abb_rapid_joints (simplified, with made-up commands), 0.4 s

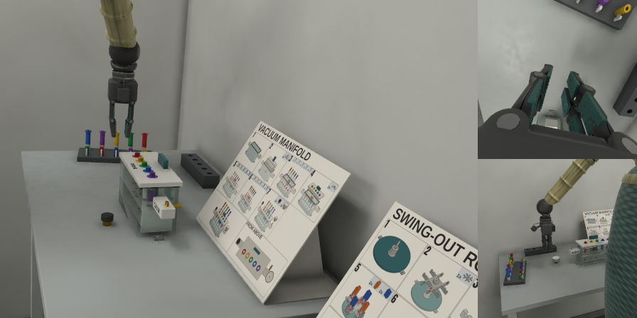R joints 130 1 35 101 -41 -44 -18, 694 69 146, -1 -2 -100, 96 -26 -1, 27. Torso joints 699. Camera 124 -1520 576, 51 82 -28, 86 -50 10
MoveAbsJ [130.3,0.5,35.3,101.3,-41.0,-43.9,-18.0], v10, fine, tool0;
g_MoveTo 26.9;
Set_torso [698.9];

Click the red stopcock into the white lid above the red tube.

MoveAbsJ [125.5,-10.2,38.3,91.1,-37.3,-45.0,-11.5], v400, fine, tool0;
